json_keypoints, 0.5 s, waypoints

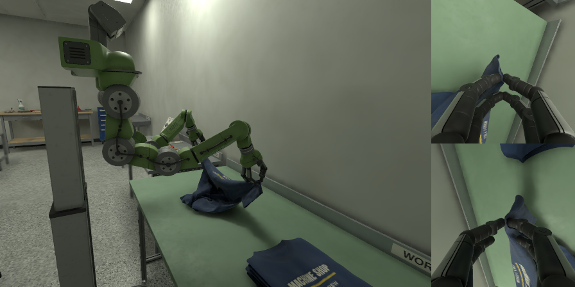R 615 -299 1067, 45 0 -89, -89 12 -45, 0, tips 19 -3 143, 18 13 146, -18 32 146, -18 -24 146. L 616 291 1066, 45 1 -89, 88 19 45, 0, tips 19 5 148, 18 -10 148, -18 -5 147, -18 4 147. Base. Camera -14 -1036 1435, 47 85 -22, 88 -48 3
{"right": {"points": [560.7, -298.7, 1174.0, 623.6, -299.9, 1071.4, 605.9, -297.6, 1062.4], "thumb": [18.6, -2.9, 142.9], "index": [18.4, 13.1, 145.6], "middle": [-18.4, 31.6, 146.3], "ring": [-18.4, -24.2, 146.5]}, "left": {"points": [561.8, 290.4, 1173.4, 624.8, 293.1, 1070.8, 607.3, 289.3, 1061.9], "thumb": [18.6, 5.2, 147.5], "index": [18.4, -10.0, 148.0], "middle": [-18.4, -4.6, 146.9], "ring": [-18.4, 4.2, 147.3]}, "base": [0.0, 0.0, 0.000]}

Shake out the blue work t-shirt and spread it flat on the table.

{"right": {"points": [518.8, -301.1, 1247.0, 597.3, -302.5, 1155.7, 581.2, -300.9, 1144.0], "thumb": [18.4, 2.6, 140.4], "index": [18.4, -1.3, 139.0], "middle": [-18.4, 31.3, 146.3], "ring": [-18.4, -24.1, 146.6]}, "left": {"points": [518.5, 296.9, 1247.2, 596.7, 298.4, 1155.6, 580.6, 296.0, 1144.0], "thumb": [18.0, -32.0, 120.0], "index": [18.4, 41.1, 105.2], "middle": [-18.4, 41.4, 106.0], "ring": [-18.4, -42.6, 104.7]}, "base": [0.1, 0.0, 0.000]}
